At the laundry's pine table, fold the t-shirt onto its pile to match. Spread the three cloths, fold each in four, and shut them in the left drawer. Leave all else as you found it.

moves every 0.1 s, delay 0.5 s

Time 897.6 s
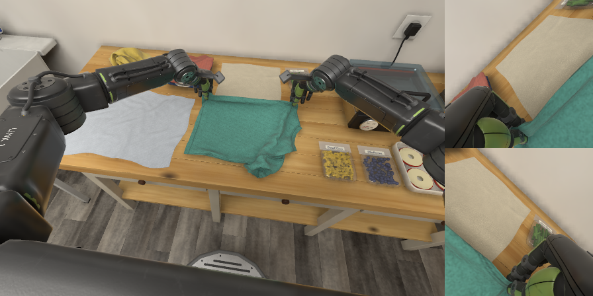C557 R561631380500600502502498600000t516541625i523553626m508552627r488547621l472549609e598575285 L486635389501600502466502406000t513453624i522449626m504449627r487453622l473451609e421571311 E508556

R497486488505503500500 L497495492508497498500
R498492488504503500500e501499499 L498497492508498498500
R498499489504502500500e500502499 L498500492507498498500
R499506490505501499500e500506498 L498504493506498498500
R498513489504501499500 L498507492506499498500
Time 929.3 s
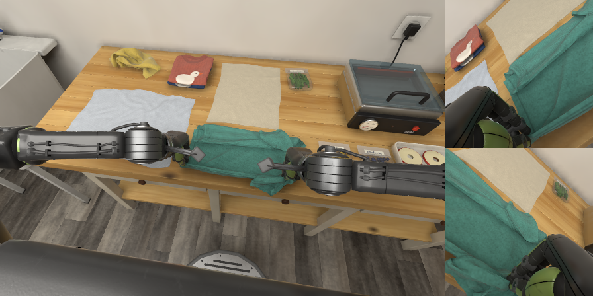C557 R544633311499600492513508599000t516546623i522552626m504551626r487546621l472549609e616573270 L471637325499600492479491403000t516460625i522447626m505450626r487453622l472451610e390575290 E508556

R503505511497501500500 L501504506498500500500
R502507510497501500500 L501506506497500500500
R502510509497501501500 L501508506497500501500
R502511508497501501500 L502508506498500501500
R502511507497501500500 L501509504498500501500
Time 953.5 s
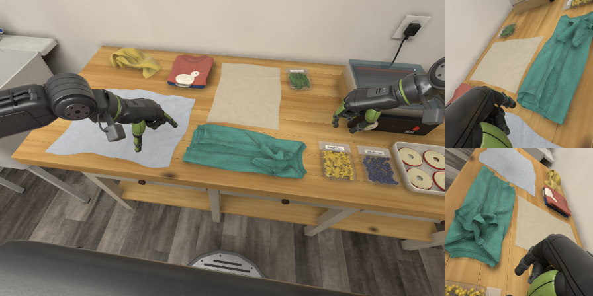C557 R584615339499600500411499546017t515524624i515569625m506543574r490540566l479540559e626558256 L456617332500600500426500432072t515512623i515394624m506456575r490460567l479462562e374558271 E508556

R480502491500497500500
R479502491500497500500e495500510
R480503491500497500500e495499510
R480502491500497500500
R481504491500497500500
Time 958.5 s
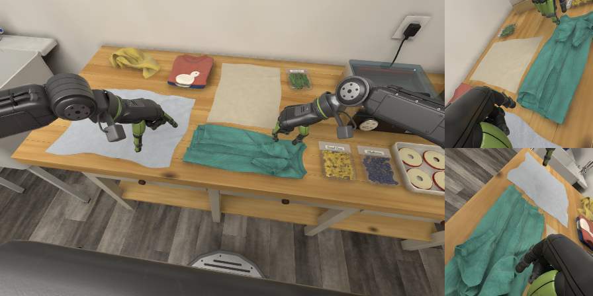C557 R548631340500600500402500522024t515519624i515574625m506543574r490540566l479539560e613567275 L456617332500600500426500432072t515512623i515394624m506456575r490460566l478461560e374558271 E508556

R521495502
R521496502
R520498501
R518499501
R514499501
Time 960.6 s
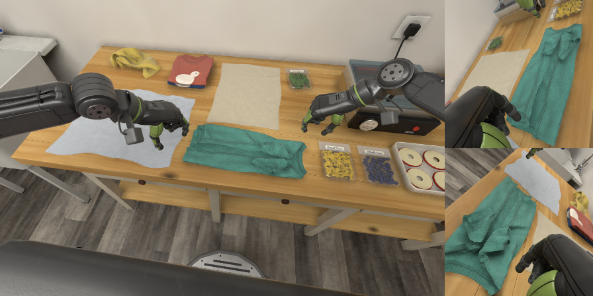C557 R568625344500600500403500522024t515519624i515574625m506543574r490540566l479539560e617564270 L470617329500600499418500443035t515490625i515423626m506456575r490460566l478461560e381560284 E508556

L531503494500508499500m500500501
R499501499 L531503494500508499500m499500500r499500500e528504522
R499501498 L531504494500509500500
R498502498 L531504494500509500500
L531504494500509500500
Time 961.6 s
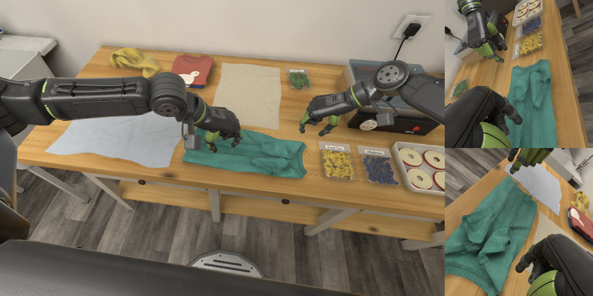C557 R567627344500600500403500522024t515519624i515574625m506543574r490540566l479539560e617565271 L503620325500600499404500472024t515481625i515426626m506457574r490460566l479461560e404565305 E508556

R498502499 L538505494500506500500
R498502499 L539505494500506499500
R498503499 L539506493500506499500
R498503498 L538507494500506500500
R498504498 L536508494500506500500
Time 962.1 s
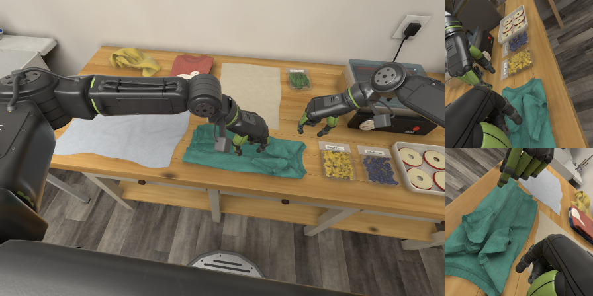C557 R566628344500600500403500522024t515519624i515574625m506543574r490540566l479539560e616565271 L520622323500600500401500486024t515481625i515426626m506457574r490460566l479461560e420567312 E508556

R498504498 L532508494501506499500
R497505499 L529509494501506499500
R497505499 L524510496501506499500
R498506499 L518512496500506499500
R498508498 L512513497500506500500e521507495
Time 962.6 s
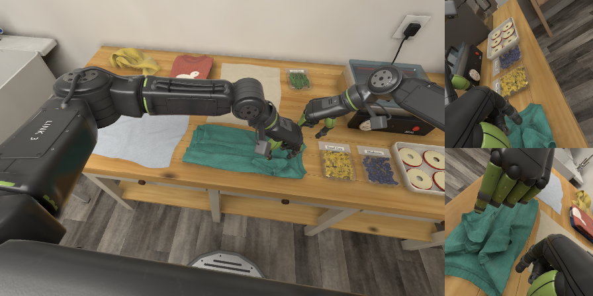C557 R565630344500600500403500522024t515519624i515574625m506543574r490540566l479539560e616566271 L541626321499600499400499498024t515481625i515426626m506457574r490460566l479461560e441570315 E508556

R498513498 L506518497e516509495
R499519498 L502522498
R499523498 L500526498
R498522499e487512510 L499525498
R499518498e488510510 L499520497
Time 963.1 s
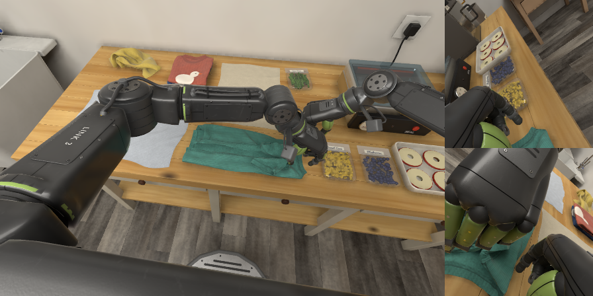C557 R565633345500600500403500522024t515519624i515574625m506543574r490540566l479539560e615568272 L556631319500600500400500510024t515481625i515426626m506457574r490460566l479461560e456574314 E508556

R499512498e490507508 L499513498
R499506498
Ri500501500 L498502498
R499502498
hold
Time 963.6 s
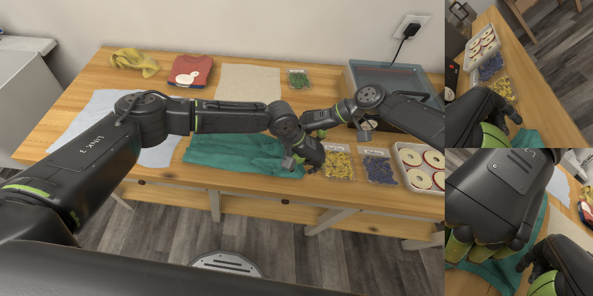C557 R564644344500600500402500522024t515519624i515574625m506543574r490540566l479539560e612573273 L558644318499600499401500513024t515481625i515426626m506457574r490460566l479461560e461581311 E508556

Rt500505500i499496500 Lt500494500i499506500
hold
Rt500505500i500496500 Lt500494500i500507500
R500502498500500500500t500504500i500495500 Lt500494500i500507500
Rt500504500i500495500 Lt500493500i500507500
Rt500504500i500495500 Lt500493499i500507499
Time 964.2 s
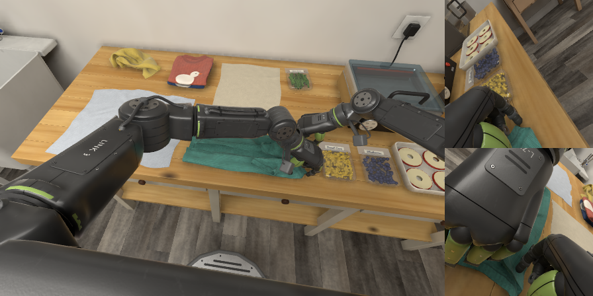C557 R565646345500600500403500522024t515519624i515573625m506543574r490540566l479539560e612573273 L559646319500600500401500513024t515481625i515426626m506457574r490460566l479461560e461582311 E508556

Rt500504500i500494500 Lt500492499i501507499
Rt500504500i501494500 Li501506500
Rt500504500i501493500 Lt501495500
Rt500504500i501493500 Lt501495500i501505500
Rt500504500i501492499 Lt501494500i501506500
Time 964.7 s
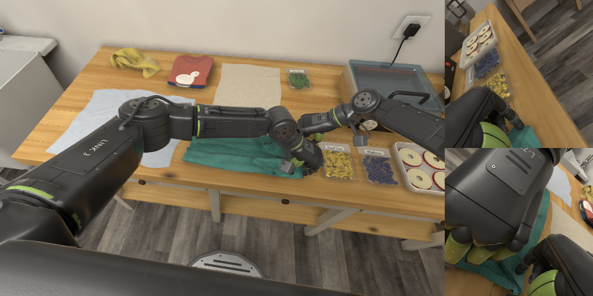C557 R564646345499600501403499522015t515526624i515570626m506543574r490540566l479539560e612574273 L559646319499600500401499513015t515476625i515436626m506457574r490460566l479461560e462582311 E508556

Rt500504500i501492499 Lt501493499i501506499
Rt500504500i501493500 Lt500493500i500505499
Rt499505500i500494500 Lt500493500i500504499
Rt500506500i500499499 Lt501497499i500501500
Rt500506500 L498503498t502480493i503517493m500500499r500499499l500499499
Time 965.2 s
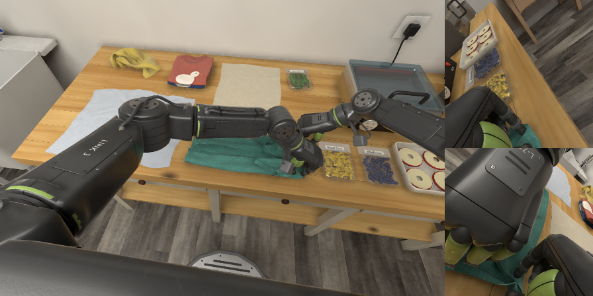C557 R564646345499600501403499522007t515532624i515564626m506543574r490540566l479539560e612574273 L559646319499600500401500513004t514470625i516444626m506457574r490460566l479461560e462582311 E508556

Rt500508499 Lt505464483i507533481m500500497r500500497l500500497
Rt500508499 Lt507454473i509541470
Rt502518493i503481494m500500499r500500499l500500499 Lt507453473i509541470m500500497r500500497l501500497
Rt504532483i506466484m500500497r500500497l500500497 Lm501500497r500500497
Rt507542473i509458473l501500497 Lm501500497r500500497l501499498
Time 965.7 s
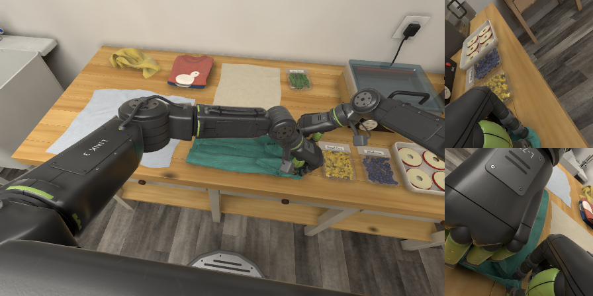C557 R564646345499600501403499522000t515536625i516558627m506543574r490540566l479539560e612573273 L559646319500600500401500513000t514465626i517449625m506457574r490460566l479461560e462582311 E508556

Rm500500497r500500497 Lm500500497r500500497l500500498
Rm500500497r500500497l501501498 Lm500500497l500500498
Rm500500497l501500498 Lm500500497r500499497l500499498
Ri509460474m500500497r500500497l500500498 Lm500500497l500499498
Rm500500497l500500498
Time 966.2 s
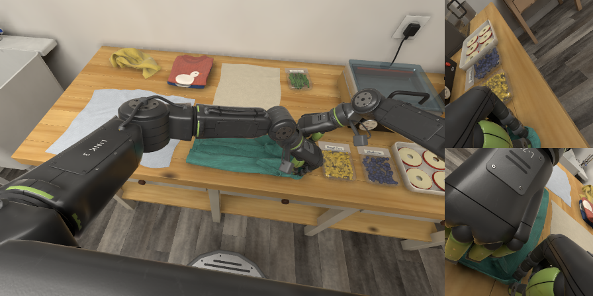C557 R565646345499600501403499522000t514541625i516557625m506543573r490540565l478539558e612573273 L559646319500600500401500513000t515464625i517450625m506457570r490460562l479461556e461582311 E508556

Rm500500497r500501497l500500498 Lm500499498r500499499l500499499
R499501498m500500497l500501498 L498502498l500499499
R498499498m500500497r500501498l500501498 L497499498m500499499r500499499l500499499
R497496498r500501498 L496496498r500499499
R495490499m500501498l500501499 L495491498
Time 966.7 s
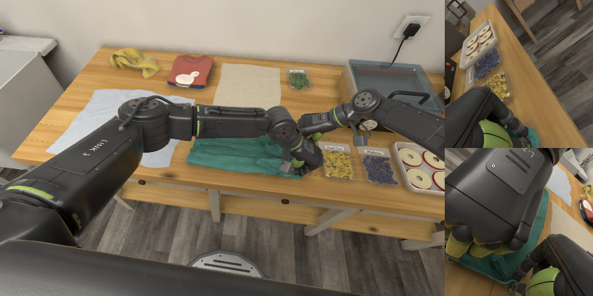C557 R565646345499600501403499522000t514542624i516557625m506544568r490540561l479540555e612573273 L559646319500600500401500513000t515463625i517450625m507456565r490459558l478460552e461582311 E508556

R494485499r500501499 L493485498r499499499
R492481500r499501499 L491481498
R491480501r499502499 L490480499
R490480501 L490481499
R490482501 L489482500
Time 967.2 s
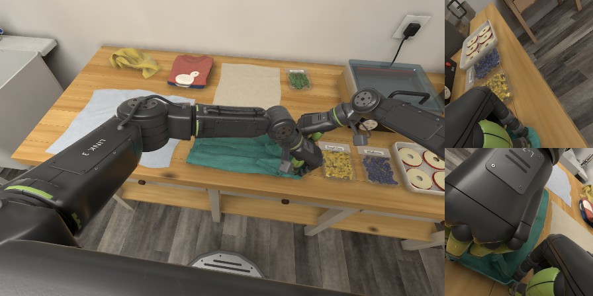C557 R564645345499600500403499522000t514542624i516556625m506544564r490541557l478541552e612573273 L558645319500600500401500513000t515463625i517450625m506455563r490458556l478458551e460581311 E508556

R488482501 L488482500500501500500
R487482501 L487482500
R486482501 L486482500e491489504
R485483501 L485482500e489491503
R485483501 L485483501e488493502
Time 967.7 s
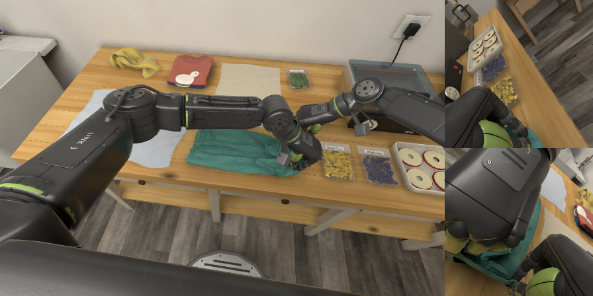C557 R561636346499600501403499522000t514542624i516556625m506545563r490543556l478542551e613569274 L554636319500600500401500513000t515463625i517450625m506455563r489457556l478458551e455577313 E508556

R484484501 L484484501
R484485502e486493516 L483485501
R483486502 L483486501
R483487502 L483488501
R483489502 L483489501
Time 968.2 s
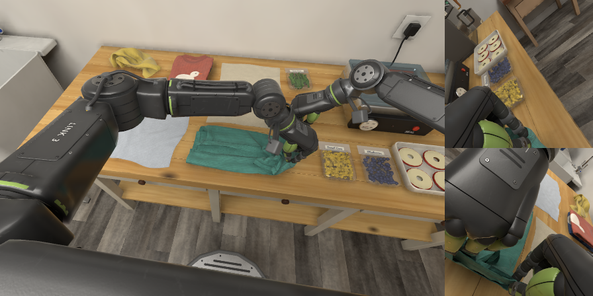C557 R554627347499600500403499522000t514542624i516556625m506545563r490543556l478542551e612565276 L548627320500600500401500513000t515463625i517450625m506455563r489457556l478458551e448571315 E508556

R483490502 L482490501
R482491502 L482491502
R481491502 L481492502
R481491502 L481492502
R480492502 L480492502
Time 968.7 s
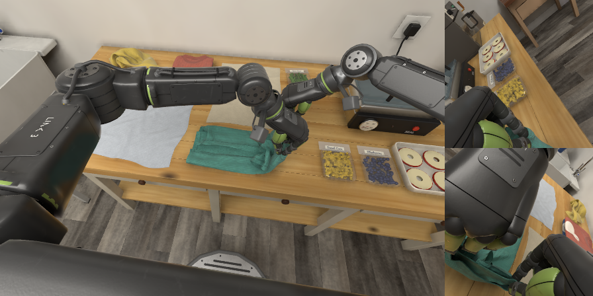C557 R546619349499600500403499522000t514542624i516556625m506545563r490543556l478542551e609561280 L539619321500600500401500513000t515463625i517449625m506455563r489457556l478458551e440567316 E508556

R480493502 L479493502
R479493503e480497514 L479494502
R479494503 L479494503t507456474
R481495502 L481496502
R484498501 L484498501
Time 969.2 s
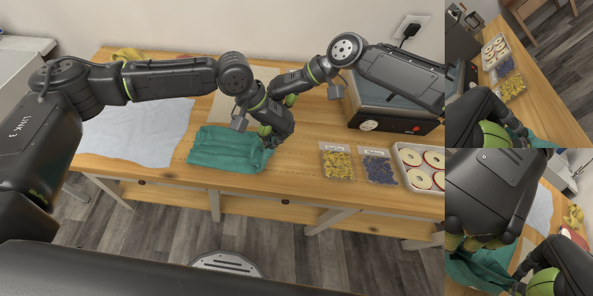C557 R537614351499600500402499522000t514542624i516556625m506545563r490543556l478542551e604559285 L530614323500600500401500513000t515463625i517449625m506455563r489457556l478458551e431565315 E508556

R488498500 L488498500
R492499499 L492499500
R496499499
L499500499
hold
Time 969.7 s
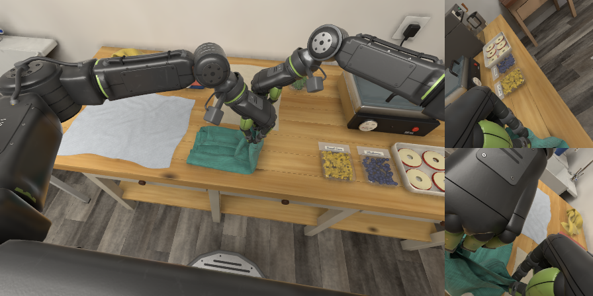C557 R526612353499600500402499522000t514542624i516556625m506545563r490543556l478542551e597557290 L519612325500600499401500513000t515463625i517449625m506455563r489457556l478458551e421564313 E508556

hold
hold
hold
hold
R501500497
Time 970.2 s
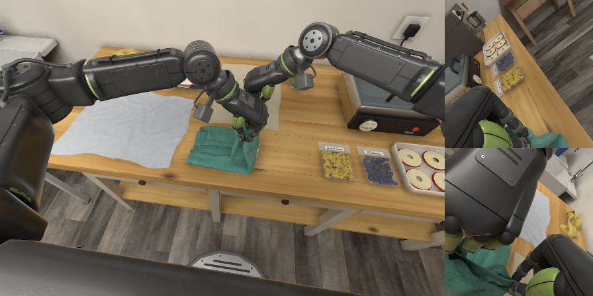C557 R522611354499600500402499522000t514542624i516556625m506545563r490543556l478542551e595557291 L516611326500600499401500513000t515463625i517449625m506455563r489457556l478458551e418564312 E508556

hold
R500500498
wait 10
R497500498 L497500499501500499500
R494501499 L494501499
R490502500501500499500 L490502500500500499500
R487502501 L487503501e492502497
R484503501e481502510 L483503502500500498500
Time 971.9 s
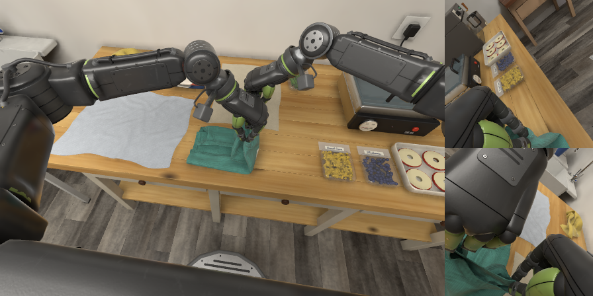C557 R523611354499600500402499522000t514542624i516556625m506545563r490543556l478542551e595557291 L516611326500600499401500513000t514463625i517449625m506455563r489457556l478458551e418564312 E508556

R483504501502500500500 L482504501500500498500
R481503501 L481505502500500498500
R482504501502500500500 L482505502500500498500
R483507501 L483506502499500498500
R484507501502500499500 L483507502499500498500
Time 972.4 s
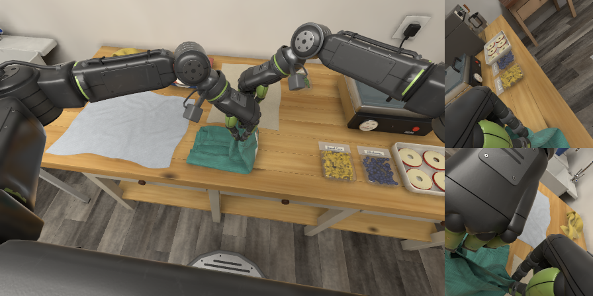C557 R518611355500600501402500522000t514542624i516556625m506545563r490543556l478542551e592557293 L511611327502600500401502513000t514463625i517449625m506455563r489457556l478458551e414564310 E508556

R484507501 L483507502500500498500
R484506501502500500500 L484507502500499498500e492504493
R485507501 L484508502500500498500e494504494
R485508501502500500500 L485509502500500498500
R485510501 L485510502500500498500
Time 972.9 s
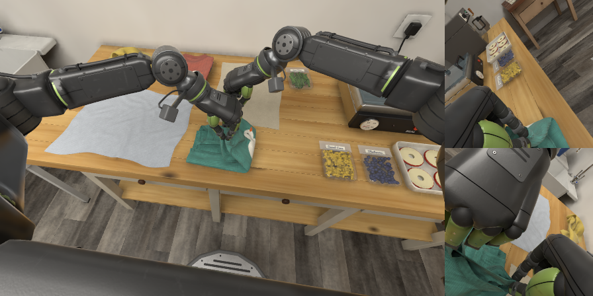C557 R509613356500600503402499522000t514542624i516556625m506545563r490543556l478542551e586556296 L502613329506600499401506513000t514463625i517449625m506455563r489457556l478458551e406566305 E508556

R485509501502500499500 L485510502500500498500
R486510500 L485511501500500498500
R486511500502500500500 L485512501500500498500
R487512500502500500500 L486512502500500498500
R487512500 L486513502500500498500i510543470
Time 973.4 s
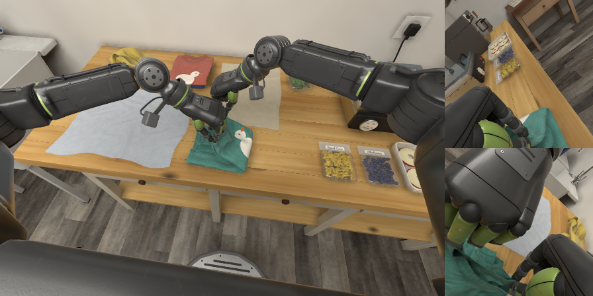C557 R500618358501600506402499522000t514542624i516556625m506545563r490543556l478542551e578559298 L493619331510599498401511513000t514463625i517449625m506455563r489457556l478458551e399569300 E508556

R488513501502500500500 L487513501500500498500
R488513500502500500500 L488513501500500498500
R490513499502500499500 L489514501
R490513499502500499500 L489514501500500499500
R491514499502500500500 L490514501500500498500
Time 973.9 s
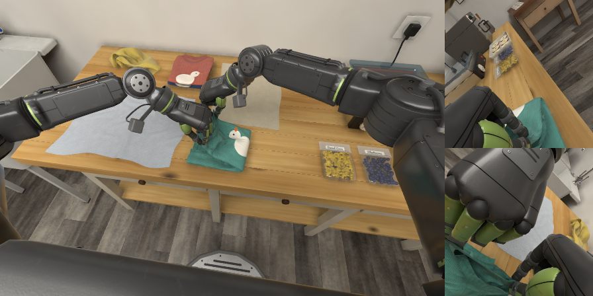C557 R492624360502600509402500522000t514542624i516556625m506545563r490543556l478542551e571562300 L485625332515599498402515513000t514463625i517449625m506455563r489457556l478458551e394572294 E508556

R491514499502500500500 L491515501
R493513499502500500500 L492514500500499499500
R495511499 L494512500500500499500e505505503
R497508497 L496509500500500499500
R498505497501501500500 L498506499
